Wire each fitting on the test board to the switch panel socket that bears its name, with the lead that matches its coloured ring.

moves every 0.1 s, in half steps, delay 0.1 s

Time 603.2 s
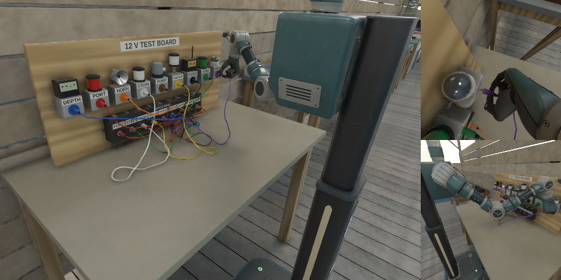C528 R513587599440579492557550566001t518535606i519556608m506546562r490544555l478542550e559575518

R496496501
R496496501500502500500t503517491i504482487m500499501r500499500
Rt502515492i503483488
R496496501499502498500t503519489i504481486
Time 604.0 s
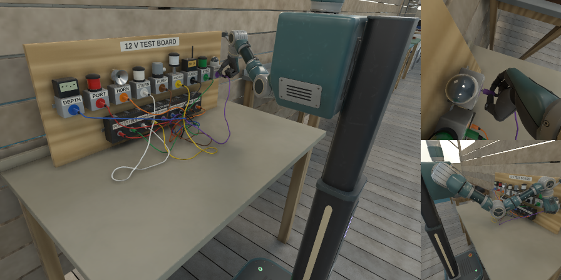C528 R512587600440580492558550564000t517535606i519556608m506545562r490543556l478542550e558573519

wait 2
Ri508472474
R496498501
R491498502
R490498503
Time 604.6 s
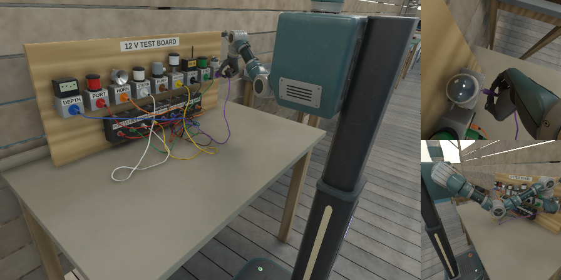C528 R512587600440580492558550564000t517536606i518557608m506545562r490543556l478542550e558573519

R485498504
R483496504501498502500
R480496504
R480496504
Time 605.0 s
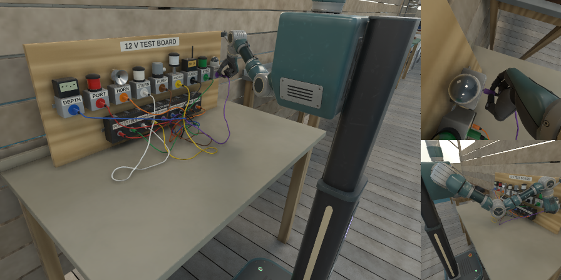C528 R511587600440580492558550564000t516537606i518558608m506545562r490543556l478542550e557572519

R478496508t506527478i507471476
R478496508
hold
hold
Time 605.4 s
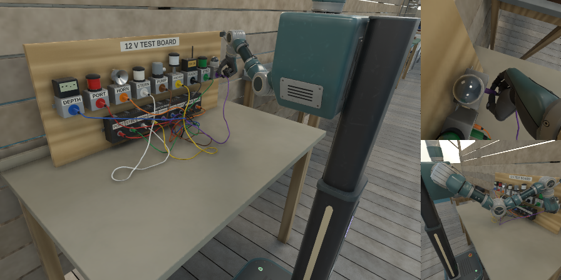C528 R510587601440580492558550564000t515539605i518559608m506545562r490543556l478542550e556571520

hold
R488498502
R496498501
R502498499
R507498496
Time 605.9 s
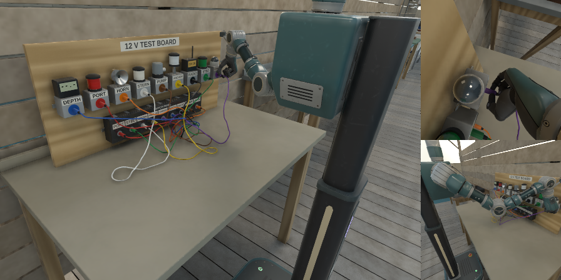C528 R510587601440579492558550565000t515539605i518560608m506545562r490543556l478542550e556572520

R507498496
hold
R505498496
hold
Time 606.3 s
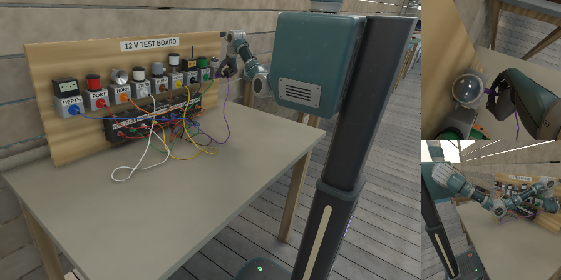C528 R510587601440579492557550565000t516539605i518559608m506545562r490543556l478542550e557573519

Rt505523482i507472480r500501499
Rt502513492i503484492
Rt500501500i500499500r500499500
Rt500500499i500501500r500499500
Rt500500499i500502499
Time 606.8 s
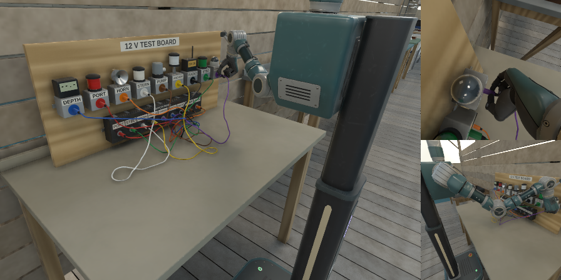C528 R511587601440579492557550565000t516537606i518558608m506545562r490543555l478542550e557573519

Rt500499499i500502499
Rt500499499i500503500
Rt500493501i499506500m500499504r500499502l501498502
Rt501492502i500504500m500499506r500498506l501498505
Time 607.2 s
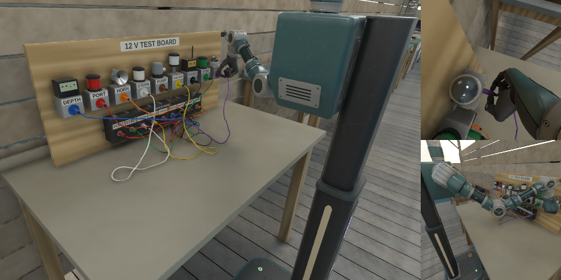C528 R511587601440579492557550565003t517535606i518562608m506545562r490543556l478542550e558573519

Rt501494501i500502500m500500506r500499504l500499504
Rt501499500m500500506r500499507l500499506
R509488495t500496499i499505500m500500506
R528474490t499493500i499508500r500499504l501499504
